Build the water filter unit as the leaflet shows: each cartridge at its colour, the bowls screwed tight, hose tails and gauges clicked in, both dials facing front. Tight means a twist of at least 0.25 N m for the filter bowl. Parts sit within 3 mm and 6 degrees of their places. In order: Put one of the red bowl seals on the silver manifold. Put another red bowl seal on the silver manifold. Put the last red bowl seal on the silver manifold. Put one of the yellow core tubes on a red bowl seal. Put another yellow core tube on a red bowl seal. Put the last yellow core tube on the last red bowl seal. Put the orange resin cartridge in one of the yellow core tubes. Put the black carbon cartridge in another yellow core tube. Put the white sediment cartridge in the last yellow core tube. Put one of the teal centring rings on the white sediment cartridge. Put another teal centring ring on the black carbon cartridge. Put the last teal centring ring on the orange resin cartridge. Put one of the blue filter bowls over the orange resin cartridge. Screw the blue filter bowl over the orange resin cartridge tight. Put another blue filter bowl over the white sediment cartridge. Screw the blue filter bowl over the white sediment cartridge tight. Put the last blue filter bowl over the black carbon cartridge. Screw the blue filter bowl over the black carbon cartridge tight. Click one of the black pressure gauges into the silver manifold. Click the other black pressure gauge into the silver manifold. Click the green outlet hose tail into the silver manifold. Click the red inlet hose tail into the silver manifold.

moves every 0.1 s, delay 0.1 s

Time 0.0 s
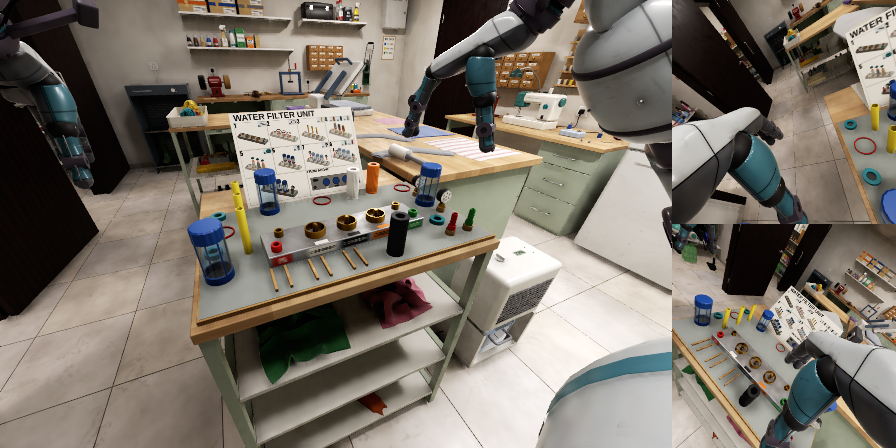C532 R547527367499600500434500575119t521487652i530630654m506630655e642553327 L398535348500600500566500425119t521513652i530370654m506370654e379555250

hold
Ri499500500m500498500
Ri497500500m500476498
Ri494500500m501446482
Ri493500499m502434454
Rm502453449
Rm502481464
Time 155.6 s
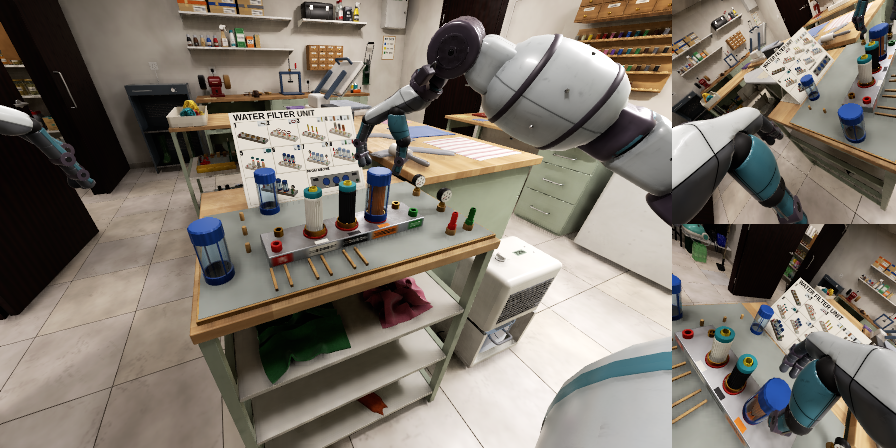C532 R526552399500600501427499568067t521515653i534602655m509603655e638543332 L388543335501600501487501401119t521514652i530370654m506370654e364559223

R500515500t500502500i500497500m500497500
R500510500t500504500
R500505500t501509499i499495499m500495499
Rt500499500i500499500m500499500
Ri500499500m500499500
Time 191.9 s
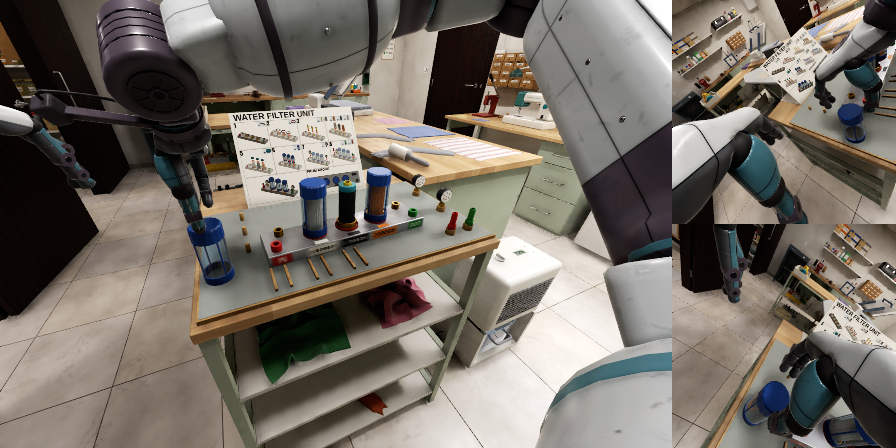C532 R438557352500600500463500593072t521512653i534604655m509604654e559476347 L388543335501600501487501401119t521514652i530370654m506370654e364559223

hold
hold
R501506498t500502500i500499500m500499500
R502512497500499500500
R502516498t500506500i500497500m500498500
R501516499t500503500i500497500m500497500
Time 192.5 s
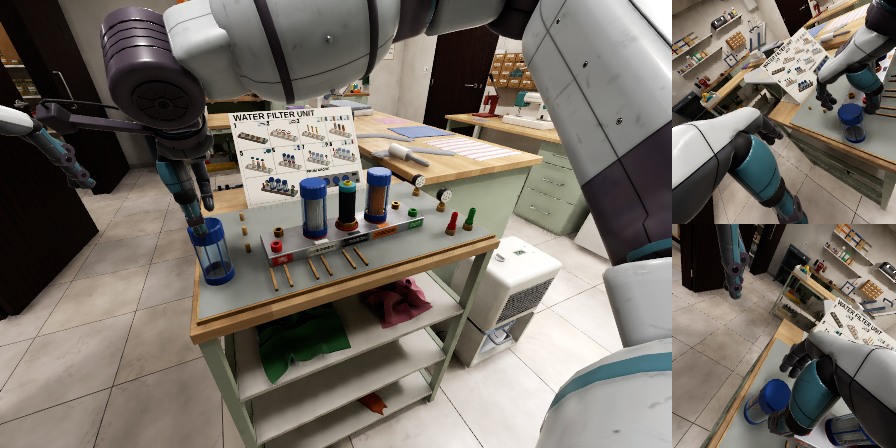C532 R438560351500600500462500592069t521513653i534603655m509603655e559478348 L388543335501600501487501401119t521514652i530370654m506370654e364559223

R501515500t500501500i500499500m500499500
R500512500t500505500i500497500m500497500
R500507500t500501500i500498500m500498500
Rt500502500
Rt500499500m500499500
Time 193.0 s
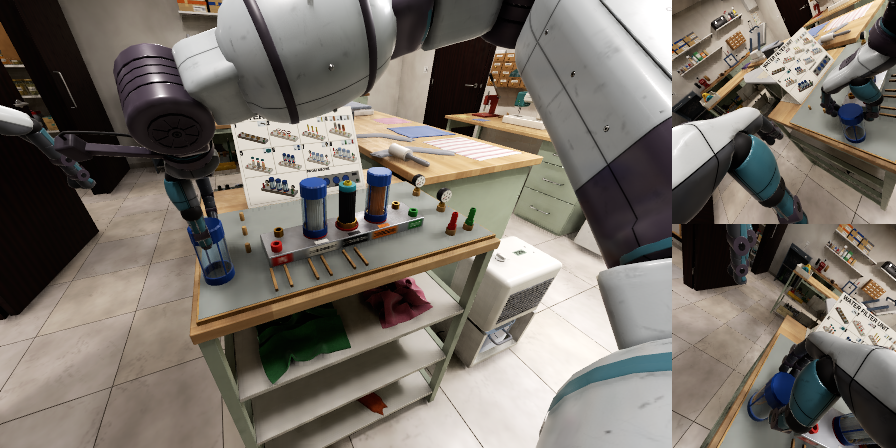C532 R438566351500600500462500592061t522518653i534599655m509600655e558479349 L388543335501600501487501401119t521514652i530370654m506370654e364559223

Rt500501500i500498500m500498500
Rt500504500i500495500m500495500
Ri500495500m500495500
Rt500504500i500495500m500495500
Rt499500500i500499500m500499500
Rt500510499i499496500m500496499
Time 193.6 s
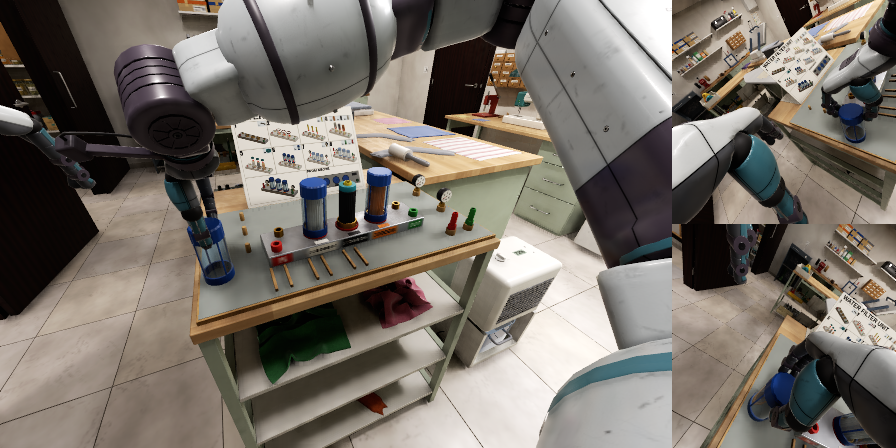C532 R438566351500600500462500592054t522520653i534595655m509595655e558479349 L388543335501600501487501401119t521514652i530370654m506370654e364559223

Rt501520497i499492499m500492498
Rt502526495i499488498m499488497
hold
Rt502526494i499485497m500486496
Rm500486496
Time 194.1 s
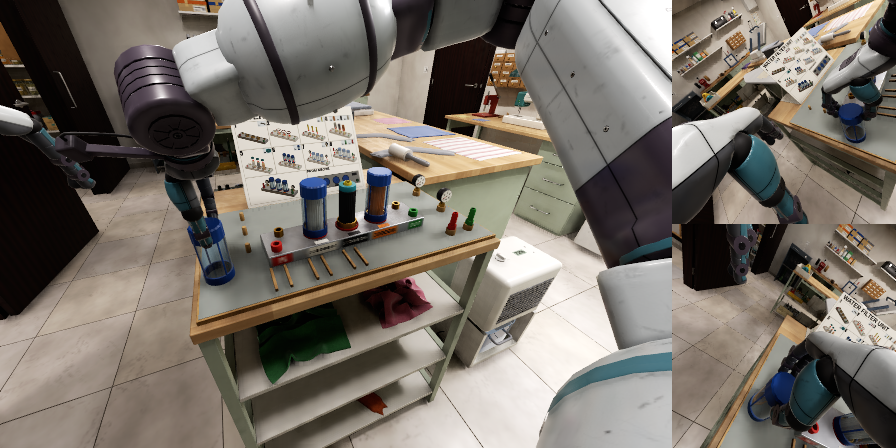C532 R438566351500600500462500592050t521523653i534594655m509594654e558479349 L388543335501600501487501401119t521514652i530370654m506370654e364559223

hold
hold
R500489500
R500476500
R501461500e511490493
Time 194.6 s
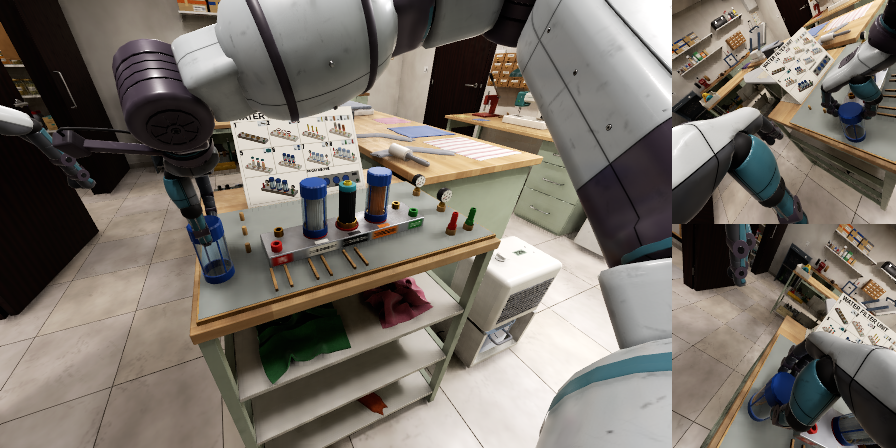C532 R438561351500600500462500592050t521523653i534594654m509594654e559477348 L388543335501600501487501401119t521513652i530370654m506370654e364559223

R504454502500499500500
R512451507499497500500
R520453511499494500500
R529459516500492500500
R535465520500490500500e548515500
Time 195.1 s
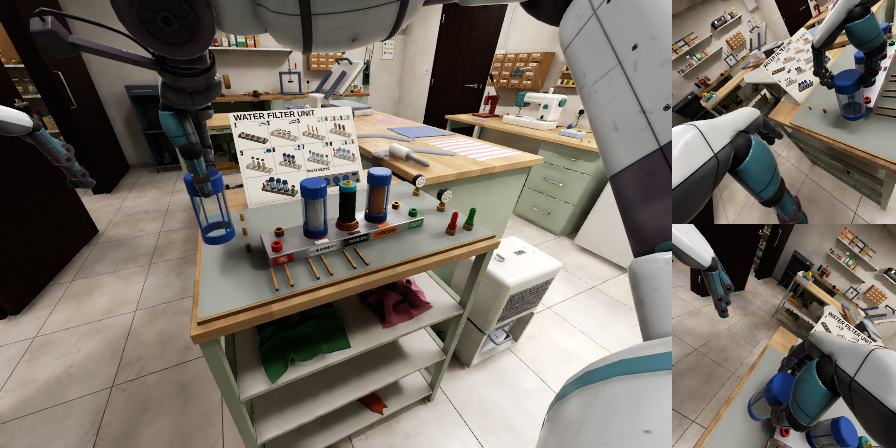C532 R448536357500600500454500589050t521523653i534594654m509594654e573475344 L388543335501600501487501401119t521513652i530370654m506370654e364559223

R539470523500488500500e551523501
R542474524500488500500e550526500
R543478524500488500500
R543479524499487500500t503526495i498486498
R544480525499487500500
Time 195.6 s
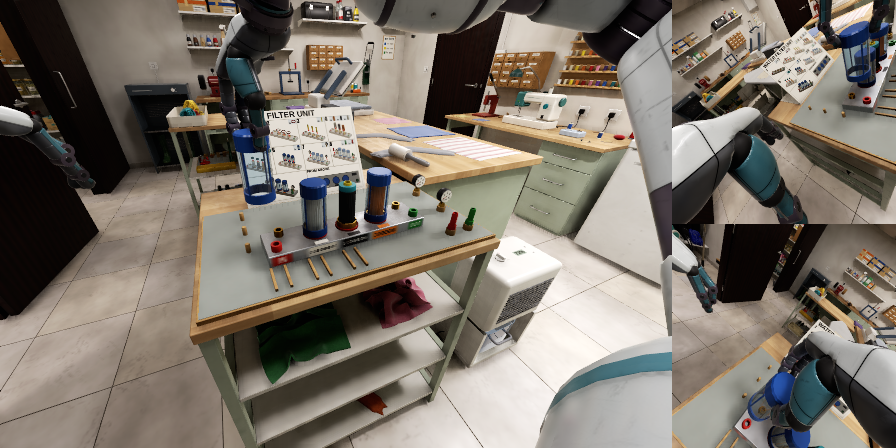C532 R469524369499600500435500576050t521523653i534594655m509594654e599488344 L388543335501600501487501401119t521514652i530370654m506370654e364559223

R544481525500487500500
R544482525500487500500
R545483525500487499500e528530497
R545485525500487499500
R544490525499487499500
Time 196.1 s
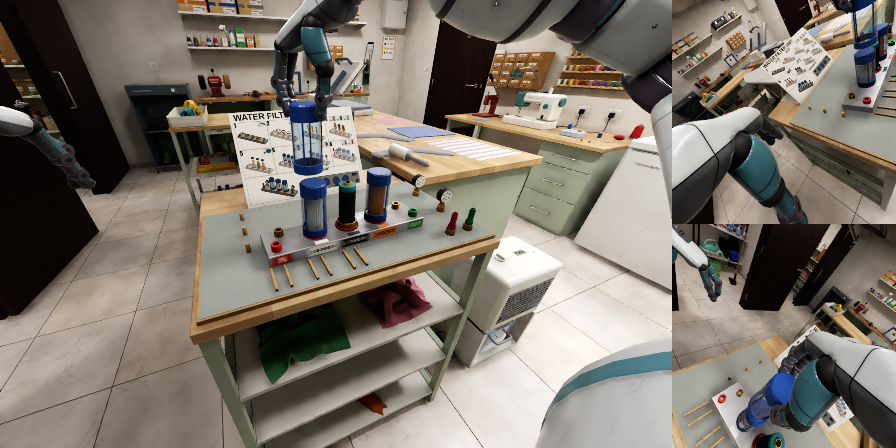C532 R490516381500600500420500561050t522523653i534593655m509594654e616504342 L388543335501600501487501401119t521514652i530370654m506370654e364559223

R540498523499488500500
R535506520500490500500
R525517515500493499500
R515523509500495499500
R506524504
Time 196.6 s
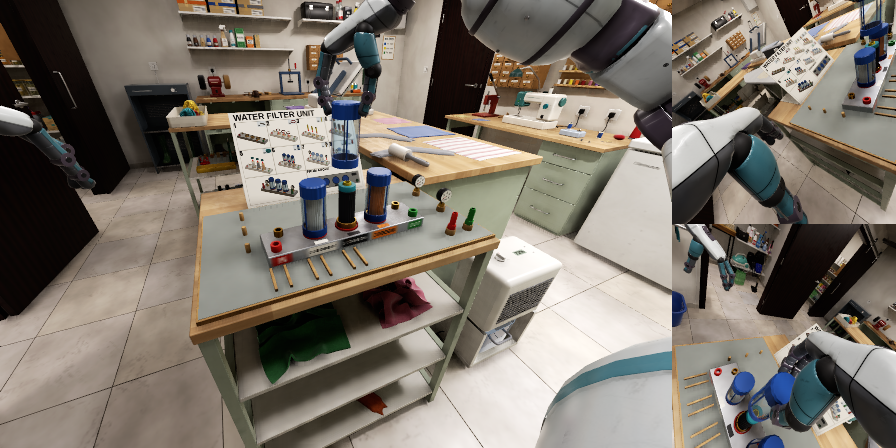C532 R506521390500600499412500547050t522523653i534593655m509594654e624515340 L388543335501600501487501401119t521514652i530370654m506370654e364559223

R502518501
R500511500
R500505500
R500502499
hold
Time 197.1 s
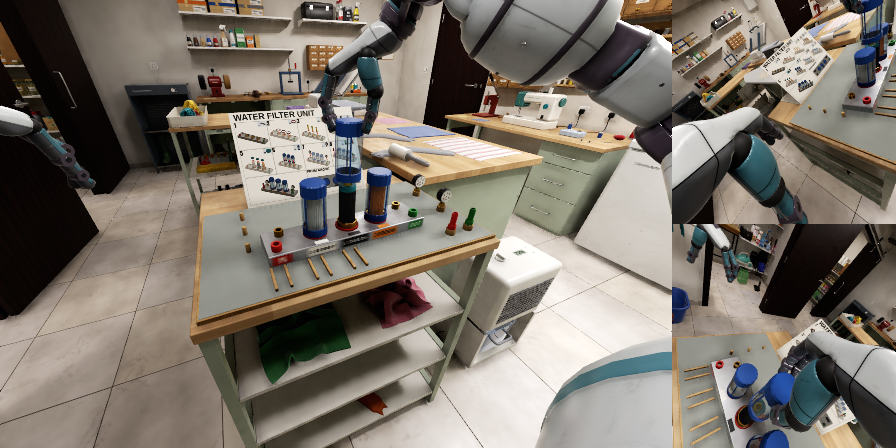C532 R507527390500600500411500546050t522523653i534593655m509594654e626518340 L388543335501600501487501401119t521514652i530370654m506370654e364559223

hold
hold
R499503500
R498506499
R499510499
R500511499
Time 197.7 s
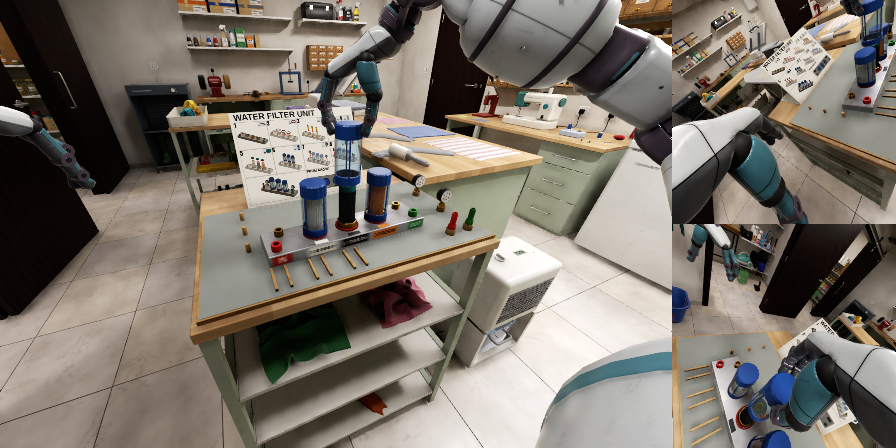C532 R506530390500600500411500546050t522523653i534593655m509594654e626519340 L388543335501600501487501401119t521514652i530370654m506370654e364559223

R500516500
R500521500
R500528500500500501500
R501533500
R501533500
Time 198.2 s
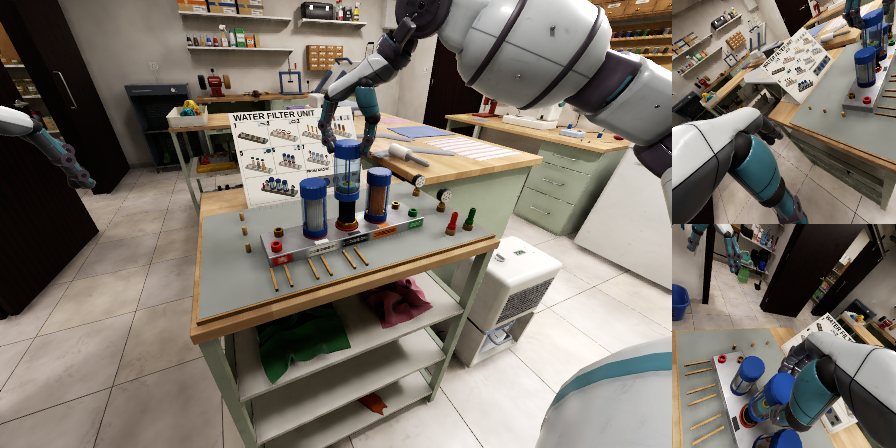C532 R506541390499600500411500546050t522523653i534593655m509594654e629525339 L388543335501600501487501401119t521514652i530370654m506370654e364559223

R501529499
R500523500
R500516500
R500509500
R500505500
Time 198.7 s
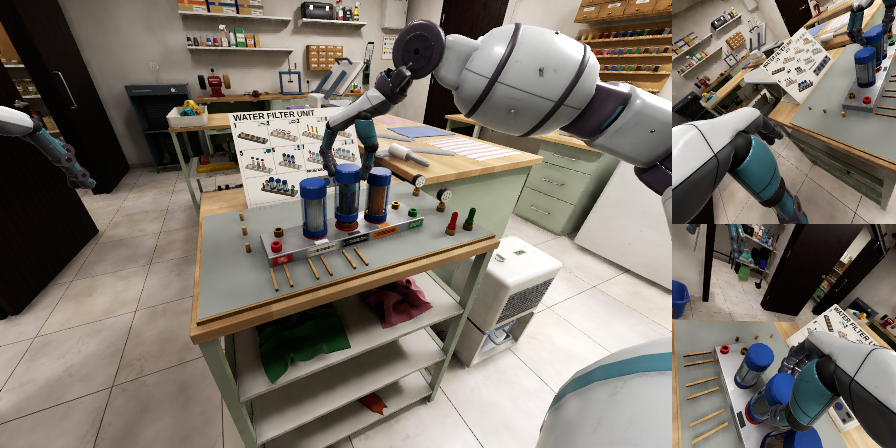C532 R507552390499600500411500546050t522523653i534593655m509594654e631530337 L388543335501600501487501401119t521514652i530370654m506370654e364559223

hold
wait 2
R500501500
R501503500
R501504501
R500504501
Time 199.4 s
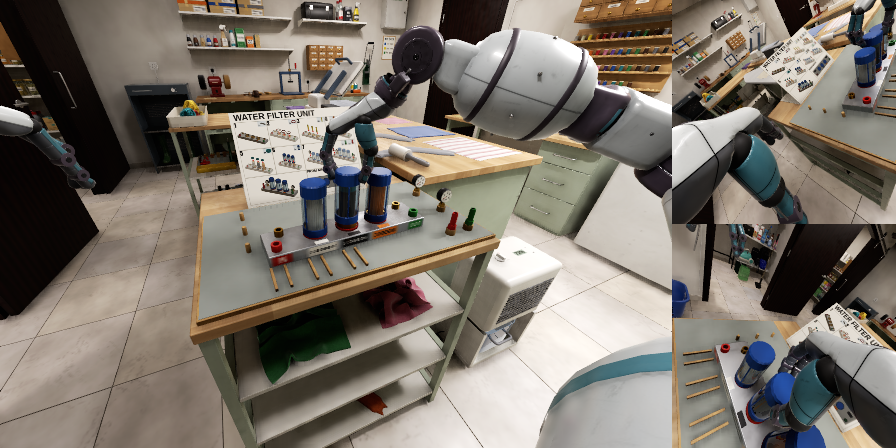C532 R507554390499600500411500546050t522523653i534594655m509594654e632530337 L388543335501600501487501401119t521514652i530370654m506370654e364559223

R500504500500507500500
R500503500500519500500
R500502500500529500500
R500502500500533500500
R501502500500533500500
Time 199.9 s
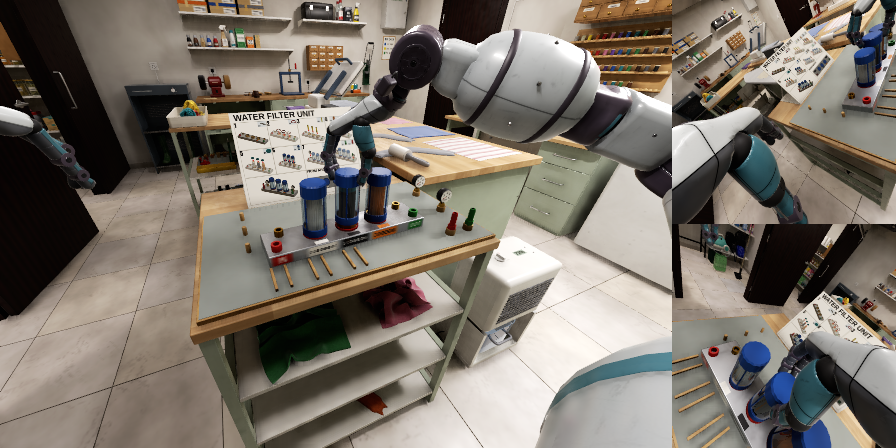C532 R507554390499600499428500570050t522523653i534594655m509594654e631529338 L388543335501600501487501401119t521513652i530370654m506370654e364559223

R501502500500533500500
R500502500500526499500
R500501500500514499500
hold
hold
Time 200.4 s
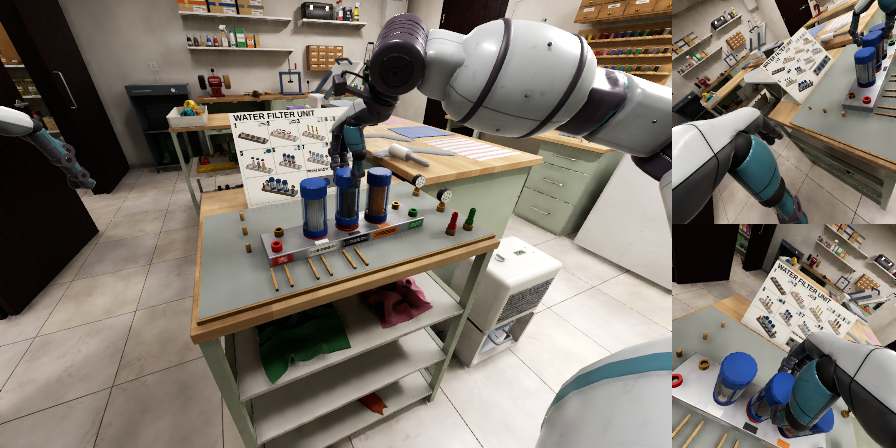C532 R507554390499600499462500593050t522523653i534594655m509594654e628523339 L388543335501600501487501401119t521514652i530370654m506370654e364559223

R501500500500500500500t502520496i498489498m500490498
Rt500507499i499496499m500497499
Rt500499500i500501500m500501500
hold
Rt500499500
Ri500501500m500501500
Rt500497500i500503500m500503500
Rt499496500i500504500m500504500
hold
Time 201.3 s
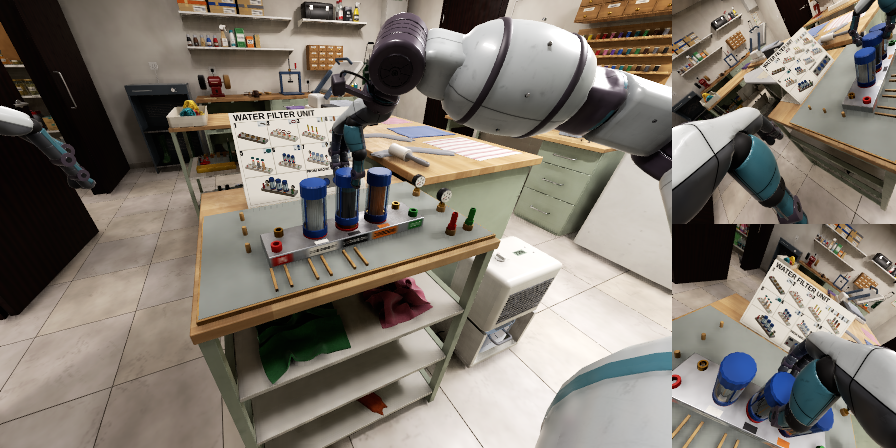C532 R507554390499600499462500593059t522519653i534599655m509598655e628523339 L388543335501600501487501401119t521514652i530370654m506370654e364559223

Ri499500500m500500499
R499499500t500498500i499501500m500501500
R500492500
R500485501
R499481502
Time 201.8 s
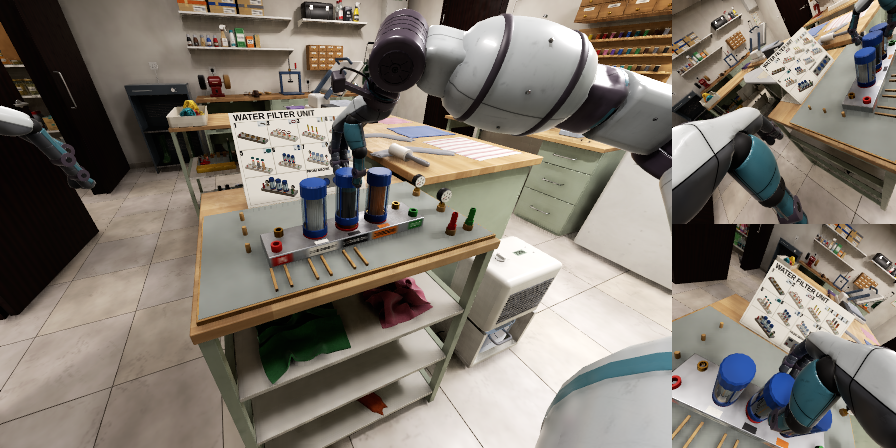C532 R507550390499600499462500593064t522516653i533600655m509600654e627522339 L388543335501600501487501401119t521514652i530370654m506370654e364559223

R498483504
R497489511500500499500
R495497516
R495502516500500499500
R496504512
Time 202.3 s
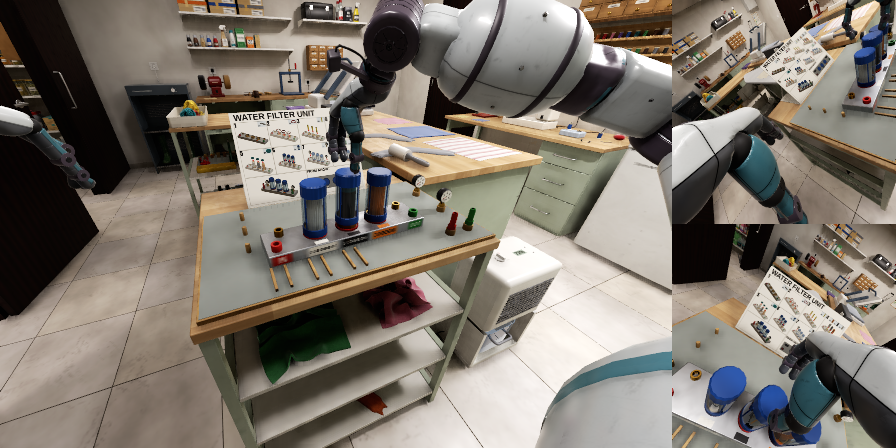C532 R505547396500600499462501593064t522516653i533600655m509600654e624517341 L388543335501600501487501401119t521513652i530370654m506370654e364559223

R498506507
R499507502
hold
hold
Rt500499500
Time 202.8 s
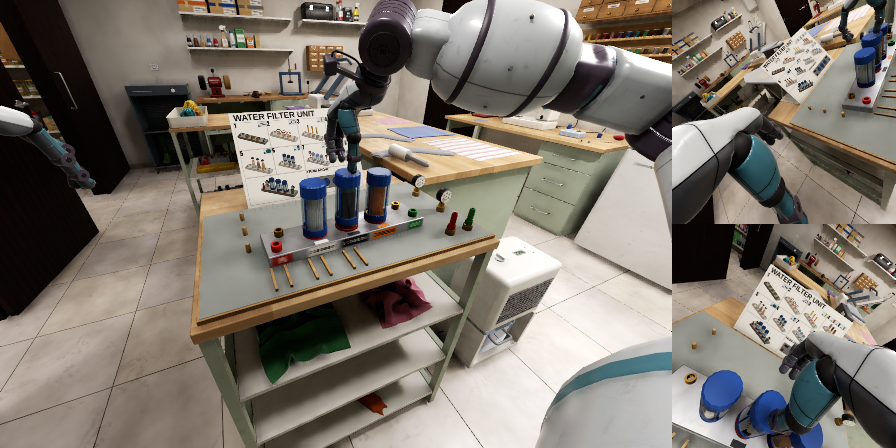C532 R504548397500600498462501593064t521516653i533600655m509600654e623516341 L388543335501600501487501401119t521514652i530370654m506370654e364559223

hold
R500505500
R496504499
R492504499
R489504500
R489504502501500500500
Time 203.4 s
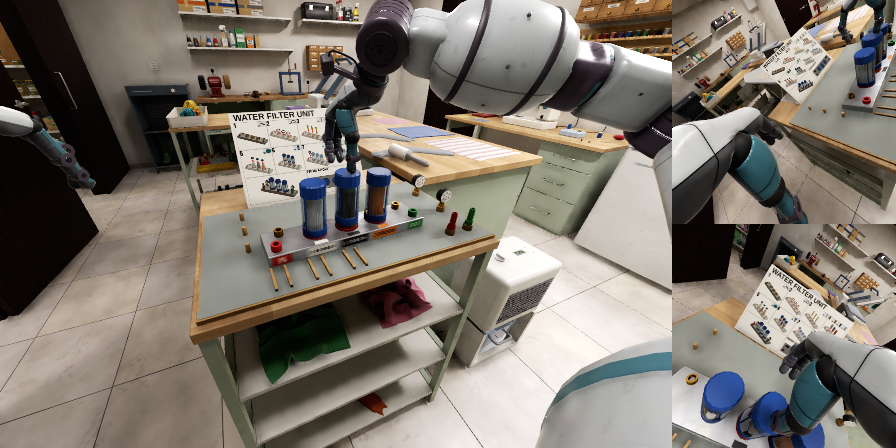C532 R502548397500600498462502592065t519515653i533600655m509600654e621514342 L388543335501600501487501401119t521514652i530370654m506370654e364559223

R489504504t504501501
R490503506
R492503508t505503501
R494504510
R496504511t505505500
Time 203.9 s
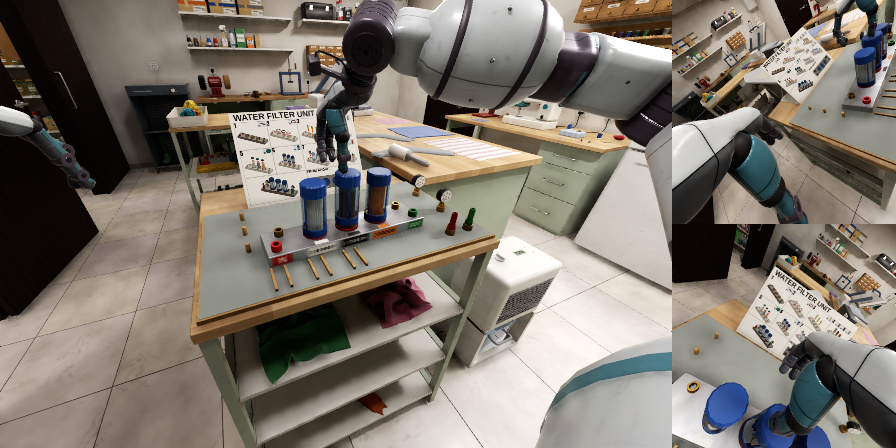C532 R498548399501600498462502592068t520512654i533600655m509600654e617510344 L388543335501600501487501401119t521514652i530370654m506370654e364559223

R498504512
R500504512t504507500
R502504512
R505503511t502507500
R507503510t501508499
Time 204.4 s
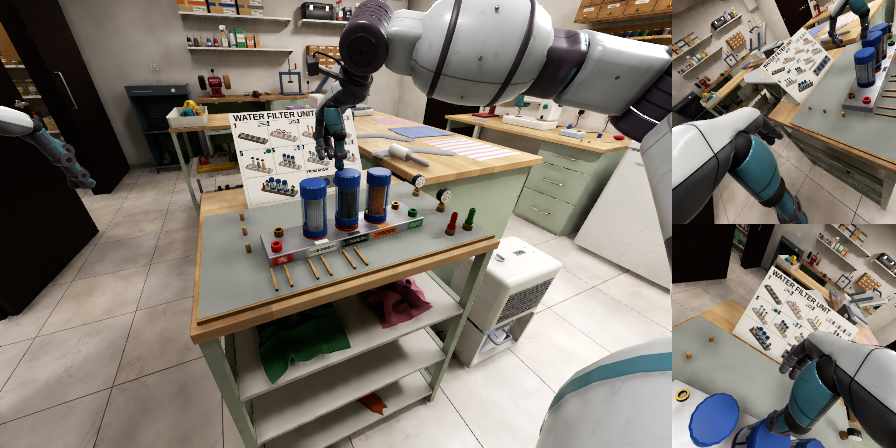C532 R498548405501600498462502592067t524513654i533600655m509600654e616510344 L388543335501600501487501401119t521514652i530370654m506370654e364559223

R509504508t499508499
R510504506t498507499
R511503504
R512503502t497504500
R512504499t496503500
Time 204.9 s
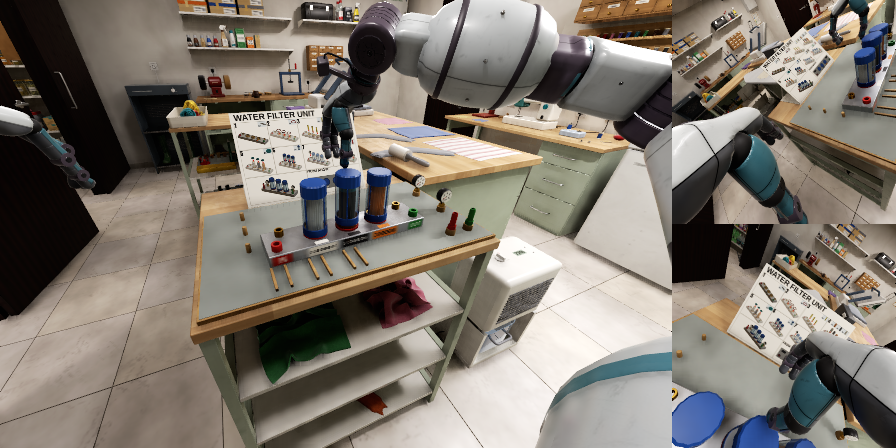C532 R502548407500600498462502592061t525519653i533600655m509600654e619513343 L388543335501600501487501401119t521514652i530370654m506370654e364559223

R511504497t495501500
R510504494t495499500
R509504493t495496500
R507504491t497495501
R505504490t498493501
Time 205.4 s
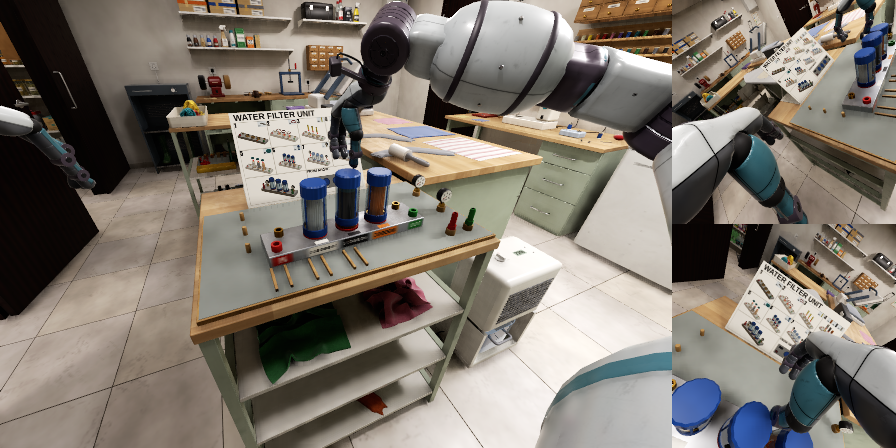C532 R507548404500600499462501593058t519522653i533600655m509600654e624517341 L388543335501600501487501401119t521514652i530370654m506370654e364559223

R502504488t499492501
R499504488t501492501
R497504489t503493500
R495503490t504495500
R493503491t505497500
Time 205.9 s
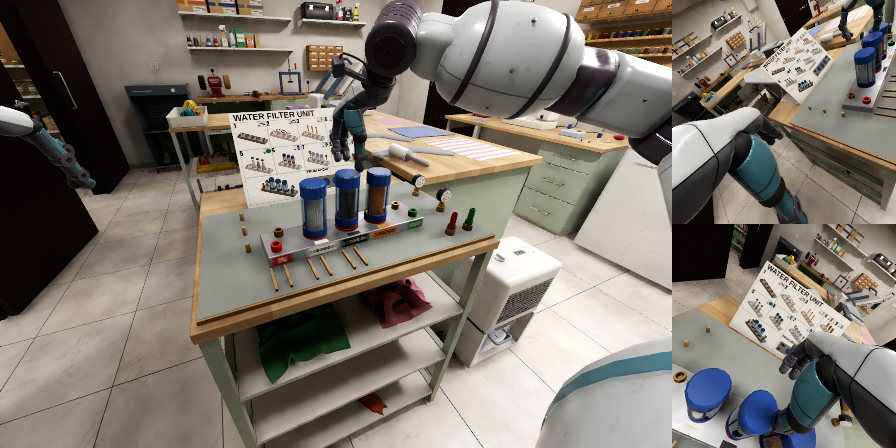C532 R507548400500600499462501592065t517514653i533600655m509600654e624517341 L388543335501600501487501401119t521514652i530370654m506370654e364559223

R491503493t505498500
R490503495t505499500
R489503497t505501500
R488503499
R488503502t504503501
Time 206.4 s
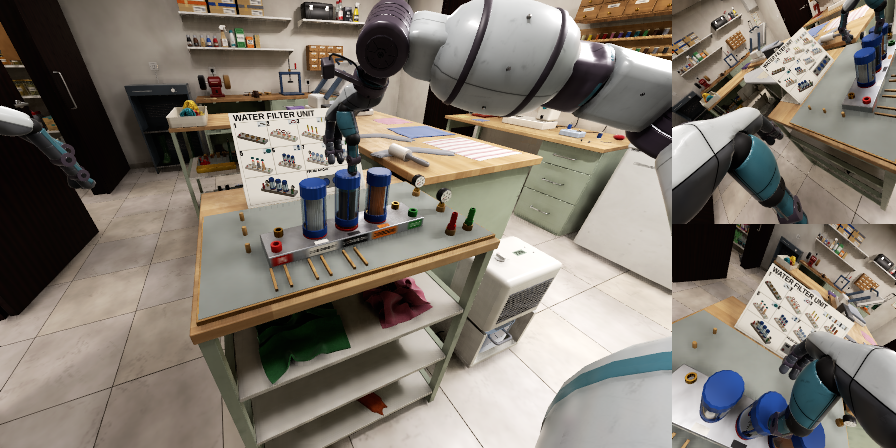C532 R502549397501600499462501592068t521512653i533600655m509600654e621514342 L388543335501600501487501401119t521514652i530370654m506370654e364559223

R489503504t503504501
R491503506
R492504508t503505500
R493504510t503505500
R496504511t502506500
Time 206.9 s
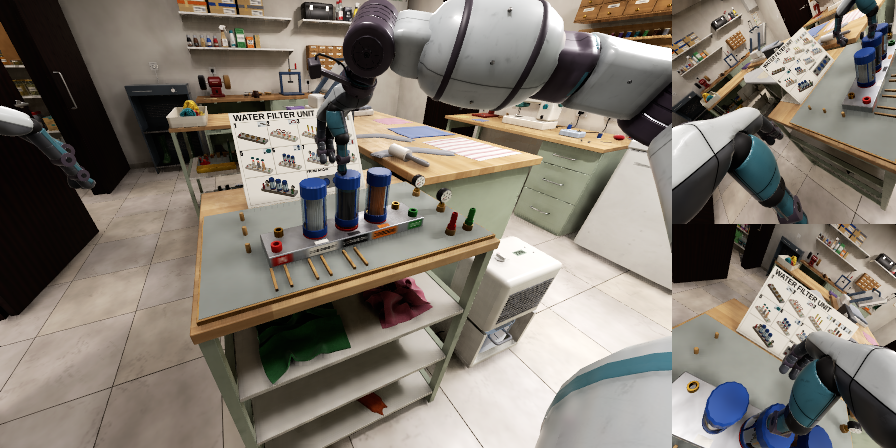C532 R497549400501600498462502592067t522513653i533600655m509600654e617509344 L388543335501600501487501401119t521514652i530370654m506370654e364559223

R498504512t502506500
R501504512t501507500
R503503512
R505504511t500507500
R507504509t499506499
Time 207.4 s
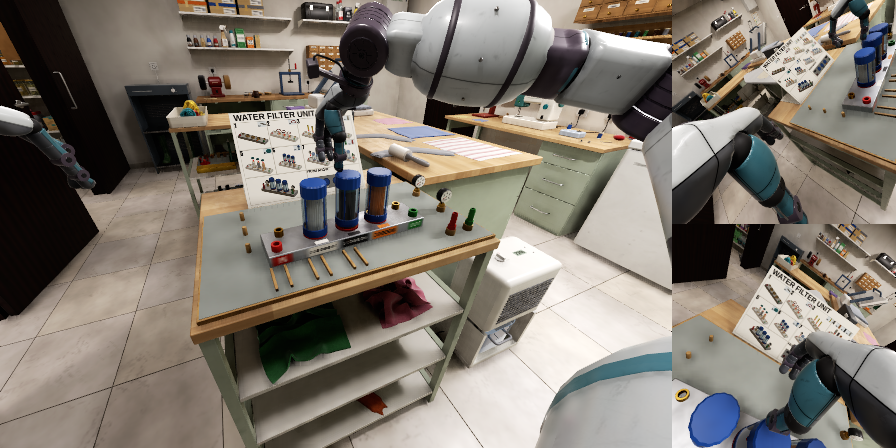C532 R498549405500600498462502592065t524515654i533600655m509600654e616509344 L388543335501600501487501401119t521514652i530370654m506370654e364559223

R509504508t498506499
R511504506
R512504504t497503500
R512504502
R512504499t496501500
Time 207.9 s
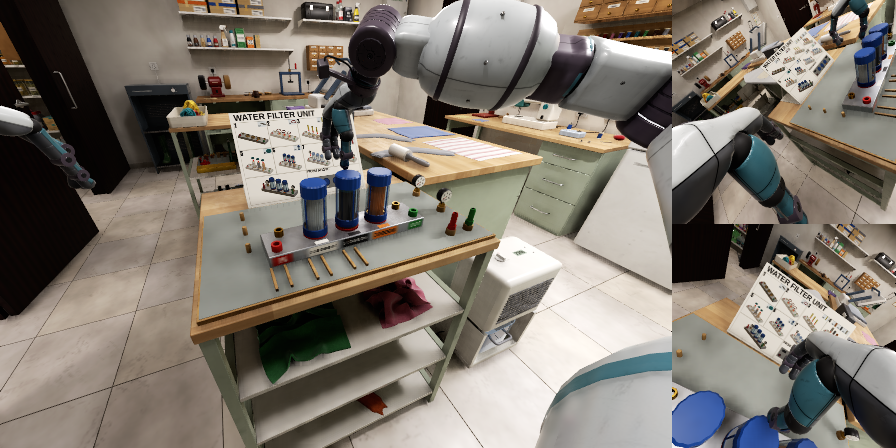C532 R503549407500600498462502592060t524520653i533600655m509600654e620512343 L388543335501600501487501401119t521514652i530370654m506370654e364559223

R511504497t496499500
R510504495t496497500
R509504493t497495500
R507504490
R505504489t499493501
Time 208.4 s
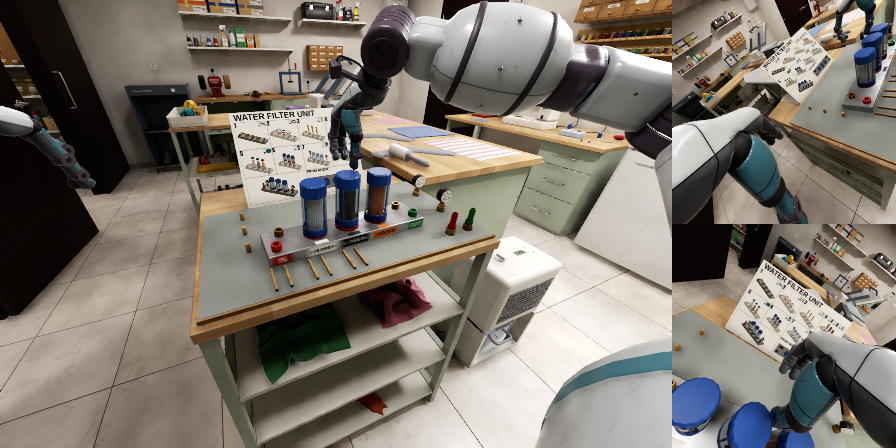C532 R507549405500600499462501593059t520521653i533600655m509600654e624516341 L388543335501600501487501401119t521514652i530370654m506370654e364559223

R501504488t500493501
R499504488t501493501
R497504489t503494501
R495504490t504496500
R493504491t505497500
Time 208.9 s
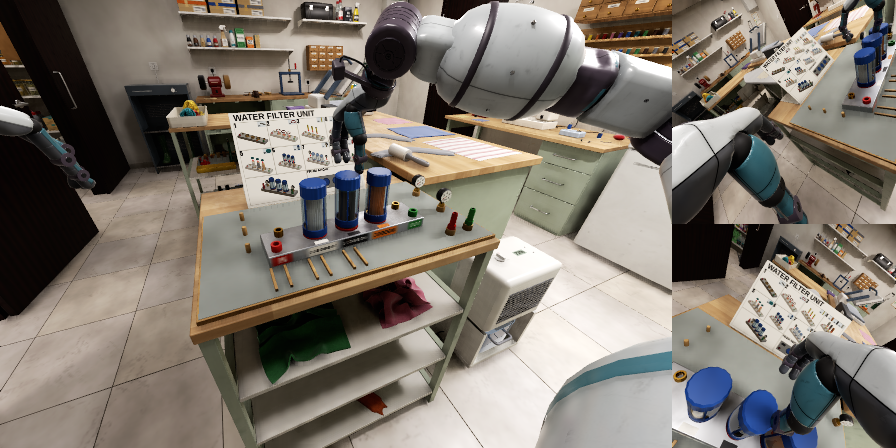C532 R507549399500600499462501592066t518514653i533600655m509600654e625517340 L388543335501600501487501401119t521514652i530370654m506370654e364559223

R491503493
R490503495t505499500
R489503497t504501500
R489503499t504502500
R489503502t504503501
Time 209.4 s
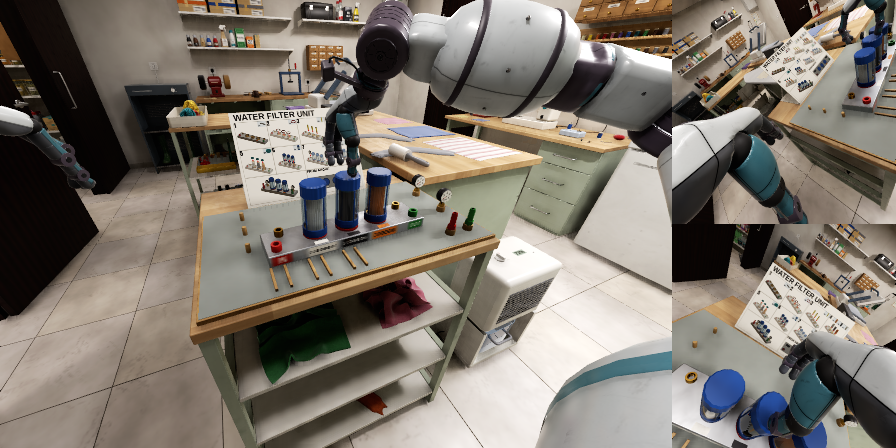C532 R502550397501600499462501592068t521512653i533600655m509600654e622513341 L388543335501600501487501401119t521514652i530370654m506370654e364559223

R489504504t504504501
R490504506
R492504508t503505500
R494504510t503505500
R496504511t502506500
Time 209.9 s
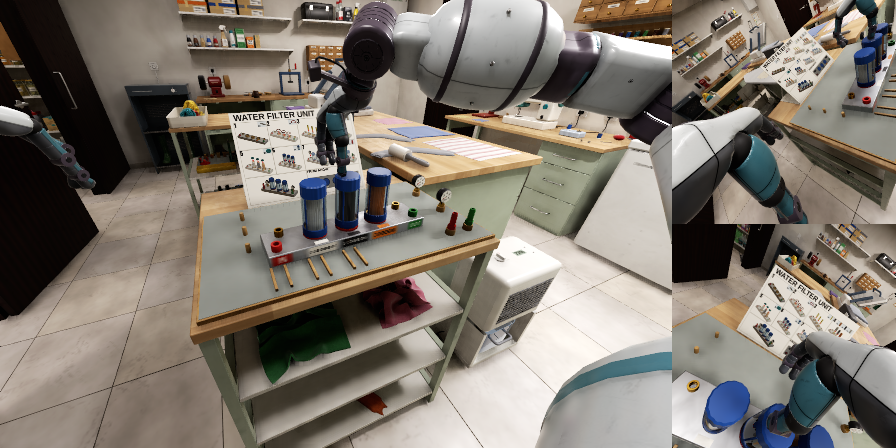C532 R497550400501600498462502592067t523513654i533600655m509600654e617509343 L388543335501600501487501401119t521514652i530370654m506370654e364559223

R498504512
R500504512t501506500
R502504511t500507500
R502504508t499507499
Rt499507499
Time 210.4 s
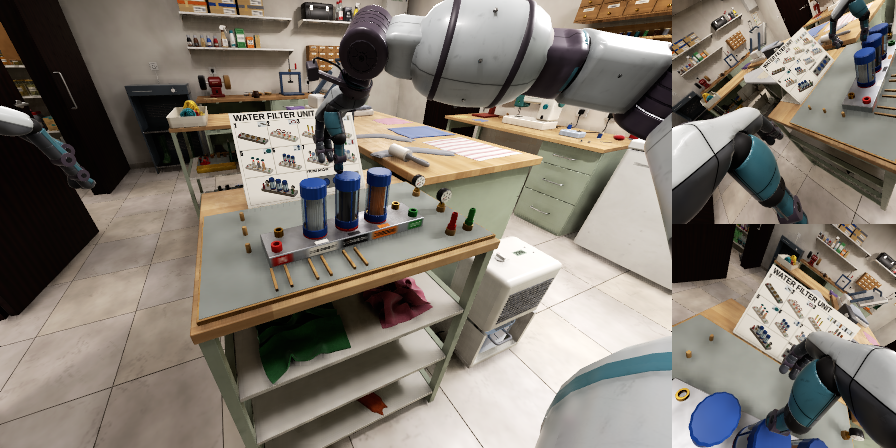C532 R497550405501600498462502592066t524514654i533600655m509600654e616508344 L388543335501600501487501401119t521514652i530370654m506370654e364559223

Rt499506499
R500503501
Rt499504500
hold
R501503502
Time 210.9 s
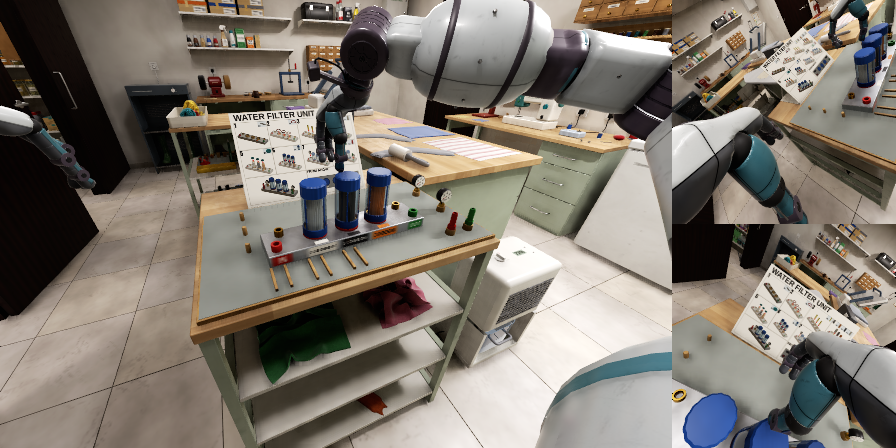C532 R498550405500600498462502592063t522517653i533600655m509600654e616508344 L388543335501600501487501401119t521514652i530370654m506370654e364559223

R503503504
R506503507t499503500
R509504507
R511503506t499502500
R512503504
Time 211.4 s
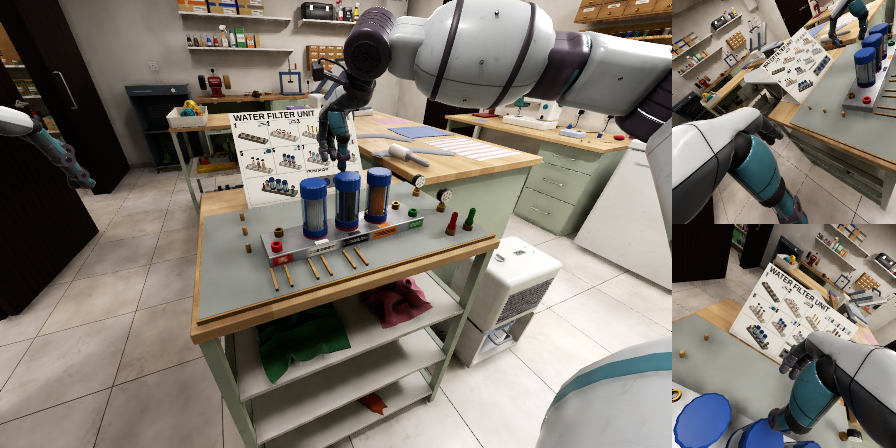C532 R500550407500600498462502592062t522518653i533600655m509600654e618510343 L388543335501600501487501401119t521514652i530370654m506370654e364559223

R512504502t498500500
R512504499
R511504497t497498501
R510503494t497497501
R509504492t497495501
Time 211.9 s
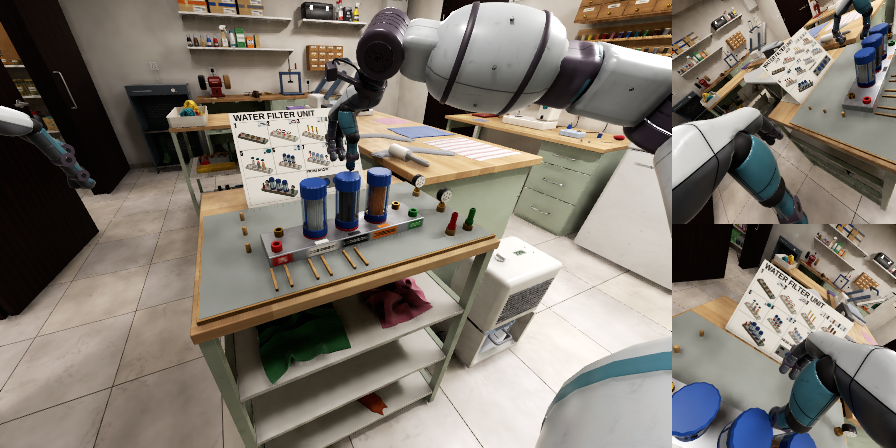C532 R506550406500600499462501593059t521521653i533600655m509600654e622514341 L388543335501600501487501401119t521514652i530370654m506370654e364559223

R507504490t498494500
R504504489t500493500
R501504489t501493500
R499503489t502494500
R497503489t503495500
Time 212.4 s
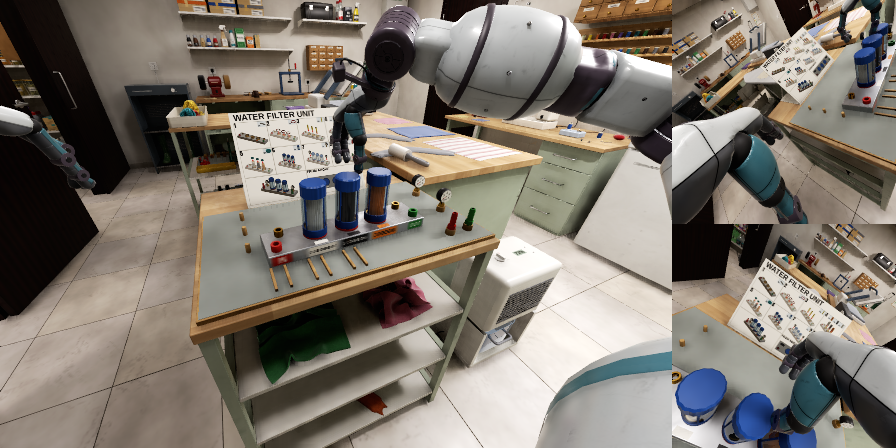C532 R508550402500600499462501592064t518516653i533600655m509600654e625517340 L388543335501600501487501401119t521514652i530370654m506370654e364559223

R495503489t504496500
R493503491
R491503493t504499500
R490503495t504500500
R489503496
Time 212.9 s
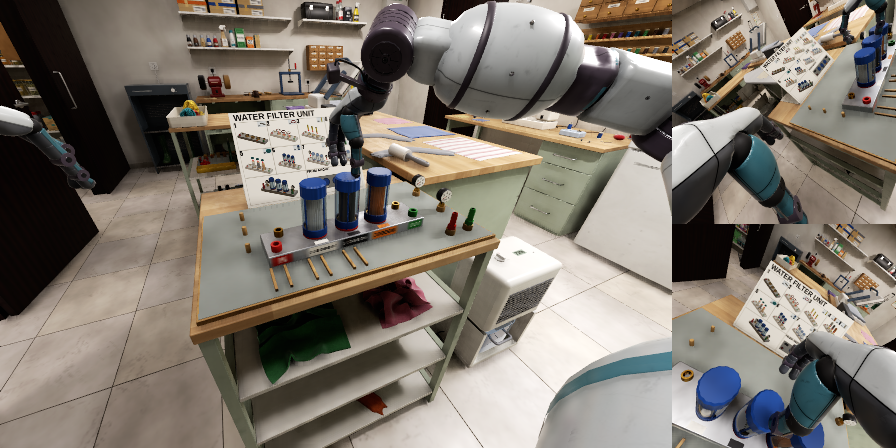C532 R504550397501600499462501592068t520512653i533600655m509600654e623515341 L388543335501600501487501401119t521514652i530370654m506370654e364559223

R489503499t504502501
R488503502t504503501
R489504504
R490504506t504504500
R492504508t504505500
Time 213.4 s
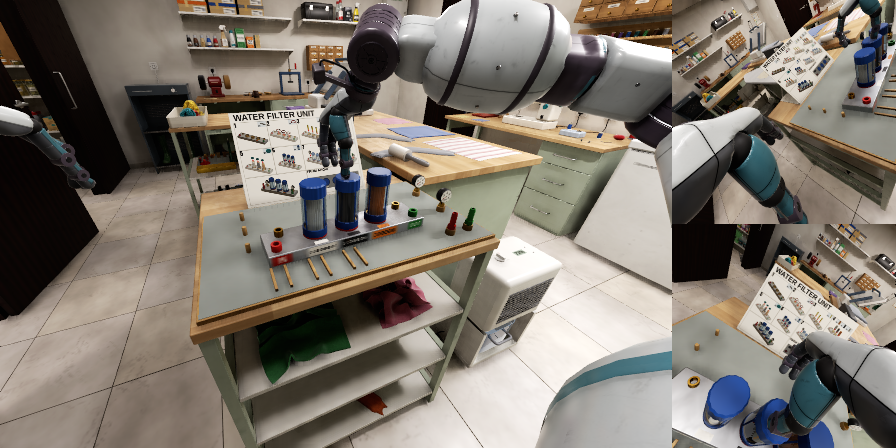C532 R499550398501600498462502592068t521512654i533600655m509600654e619510342 L388543335501600501487501401119t521514652i530370654m506370654e364559223

R494503510
R496503511t503505500
R498504511t502506500
R499504508
Rt500507500
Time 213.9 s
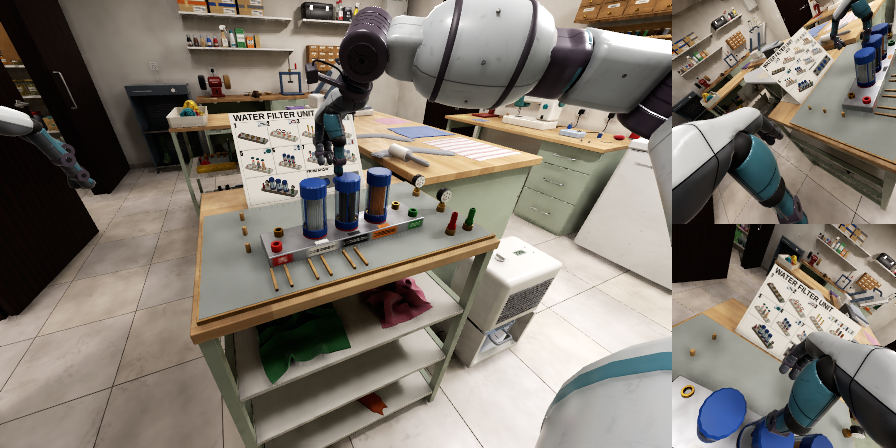C532 R497551403501600498462502592067t524512653i533600655m509600654e616508344 L388543335501600501487501401119t521514652i530370654m506370654e364559223

Rt499508500
Rt498509500
R500500501500500500500t498506500i500503500m500503500
R500497501t497504500i500504500m500504500
R501494500502499500500t498499500
R504494495502495501500t499495500
